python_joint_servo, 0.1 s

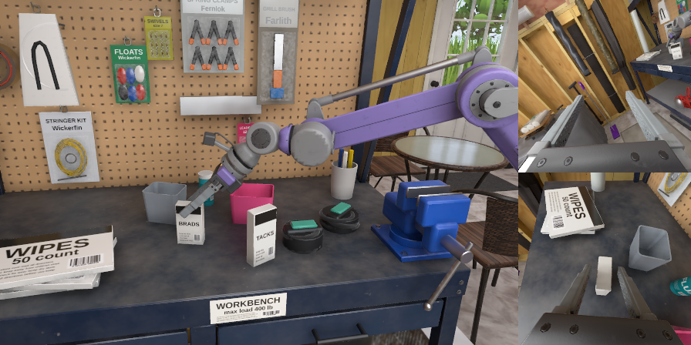R joints 72 43 110 18 44 162, 264 -924 92, 36 -61 -70, -86 -51 0, 50. L joints 23 -28 111 89 77 62, 342 77 287, 58 -81 -7, -76 -51 -41, 80. Torso joints 319. Camera 847 -347 483, -78 -52 -35, -56 83 2
right.servo_j([1.257, 0.753, 1.918, 0.313, 0.776, 2.825])
right.gripper.move(0.050)
left.servo_j([0.406, -0.480, 1.944, 1.556, 1.349, 1.081])
left.gripper.move(0.080)
torso.move(0.319)

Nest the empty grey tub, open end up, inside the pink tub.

right.servo_j([1.258, 0.742, 1.910, 0.314, 0.776, 2.823])
left.servo_j([0.407, -0.480, 1.944, 1.557, 1.350, 1.081])
